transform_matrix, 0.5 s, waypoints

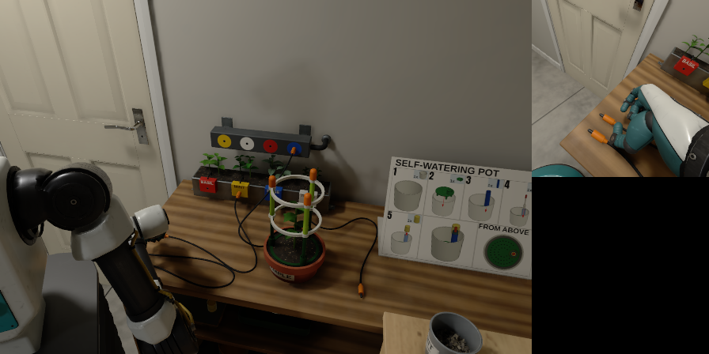R 351 -245 42, 11 33 -94, 94 -33 0, 11, tips 18 28 107, 18 66 108, 7 43 74, -10 40 66, -21 39 60. Base. Camera -561 -291 823, 79 -30 -54, -36 -93 0
matrix: 0.308 0.945 0.113 0.351 0.887 -0.328 0.326 -0.245 0.345 -0.001 -0.939 0.042; gripper: 0.011; thumb: 0.018 0.028 0.107; index: 0.018 0.066 0.108; middle: 0.007 0.043 0.074; ring: -0.010 0.040 0.066; little: -0.021 0.039 0.060
base: 0.000 0.000 0.000

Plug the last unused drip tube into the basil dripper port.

matrix: 0.311 0.944 0.112 0.351 0.886 -0.330 0.326 -0.244 0.345 -0.002 -0.939 0.001; thumb: 0.018 0.028 0.106
